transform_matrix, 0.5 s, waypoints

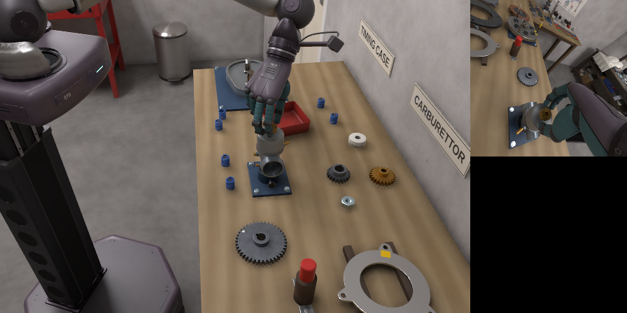R 559 94 160, 1 0 -100, -25 -97 -1, 33, tips 15 23 124, 24 71 125, 6 72 125, -10 40 61, -21 39 55. Base. Camera 714 -616 687, -24 72 -65, 95 31 -2
matrix: 0.969 -0.247 0.008 0.559 -0.247 -0.969 0.004 0.094 0.007 -0.006 -1.000 0.160; gripper: 0.033; thumb: 0.015 0.023 0.124; index: 0.024 0.071 0.125; middle: 0.006 0.072 0.125; ring: -0.010 0.040 0.061; little: -0.021 0.039 0.055
base: 0.000 0.000 0.000

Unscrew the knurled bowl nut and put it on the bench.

matrix: -0.003 -1.000 0.003 0.557 -1.000 0.003 -0.003 0.094 0.003 -0.003 -1.000 0.160; gripper: 0.034; thumb: 0.014 0.023 0.124; ring: -0.010 0.040 0.065; little: -0.021 0.039 0.058
base: -0.001 0.000 0.000
